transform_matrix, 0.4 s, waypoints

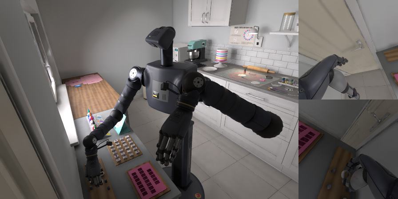R 564 -91 78, 0 0 -100, 54 84 0, 23, tips 15 26 124, 24 65 125, 6 63 125, -10 41 63, -21 39 57. L 466 324 474, 0 0 -100, -100 0 0, 96, tips 15 12 123, 21 -106 124, 4 -106 125, -13 -107 122, -28 -104 102. Base. Camera 809 578 860, -64 -63 -44, -67 74 -7
right matrix: -0.840 0.542 -0.001 0.564 0.542 0.840 0.001 -0.091 0.001 0.001 -1.000 0.078; gripper: 0.023; thumb: 0.015 0.026 0.124; index: 0.024 0.065 0.125; middle: 0.006 0.063 0.125; ring: -0.010 0.041 0.063; little: -0.021 0.039 0.057
left matrix: 0.000 -1.000 -0.001 0.466 -1.000 0.000 0.000 0.324 0.000 0.001 -1.000 0.474; gripper: 0.096; thumb: 0.015 0.012 0.123; index: 0.021 -0.106 0.124; middle: 0.004 -0.106 0.125; ring: -0.013 -0.107 0.122; little: -0.028 -0.104 0.102
base: 0.000 0.000 0.000

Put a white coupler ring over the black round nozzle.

right matrix: -0.797 0.604 0.003 0.541 0.604 0.797 0.001 -0.125 -0.002 0.003 -1.000 0.158; gripper: 0.008; thumb: 0.016 0.040 0.120; index: 0.023 0.059 0.123; middle: 0.006 0.056 0.122; ring: -0.010 0.041 0.059; little: -0.021 0.040 0.053
left matrix: 0.000 -1.000 0.000 0.466 -1.000 0.000 0.000 0.324 0.000 0.000 -1.000 0.475
